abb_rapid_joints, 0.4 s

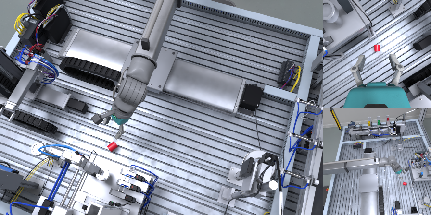R joints 88 235 235 -21 -62 39, 32 -1044 967, -30 -49 -82, -86 51 1, 54. Torso joints 627. Camera 312 -1224 1877, -15 32 -94, 94 35 -3
MoveAbsJ [87.5,234.8,234.8,-21.5,-61.6,38.6], vmax, fine, tool0;
g_MoveTo 54.5;
Set_torso [626.6];

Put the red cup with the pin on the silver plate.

MoveAbsJ [88.4,248.9,248.9,-21.1,-61.1,37.7], vmax, fine, tool0;
